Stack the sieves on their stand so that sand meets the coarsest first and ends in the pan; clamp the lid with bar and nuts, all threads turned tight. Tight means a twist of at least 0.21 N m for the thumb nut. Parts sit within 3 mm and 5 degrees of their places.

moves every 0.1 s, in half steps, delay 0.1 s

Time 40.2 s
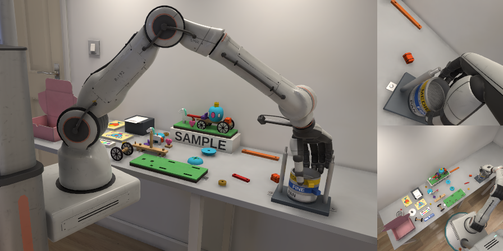C516 R597609490514599491556500583086t521513677i530620678m506619678r483613673l461616655e480498467

hold
R498498500t500511500i500493500m500496500
Rt500502500i500499500m500499500
R498496500t500499500i500501500m500501500r500501500l500501500
R498492500t500499500i500502500m500502500r500502500l500502500
R498482500t500499500i500502500m500502500r500503500l500503500
R494468501t500498500i500503500m500503500r500504500l500503500
R487450505500498500500t500493500i500507500m500508500r500511500l500510500
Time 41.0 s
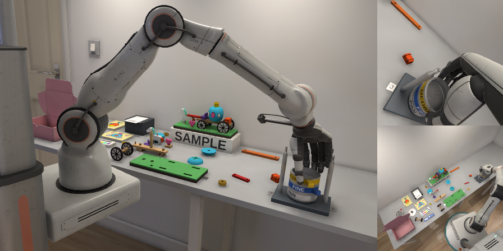C516 R597607490514599491556500583091t521510677i530623678m505621679r483615673l461619655e479497467

R477438514500496500500t500488500i500512500m500513500r500519500l500517497
R461442526500492500500r500517500
R444456539500488500500l500508497
R428474549500486500500l500504498
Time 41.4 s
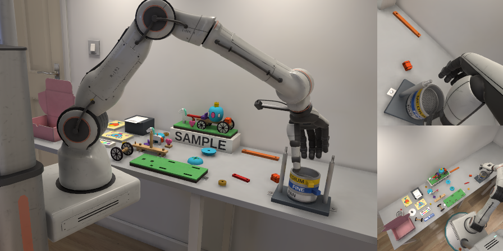C516 R591596495515598492552499585114t521499677i530635678m505634679r482634673l461634652e470491468

R416488559500484502500
R409498564500480502500
R411500564500480502500
R409502564500480502500l500499501
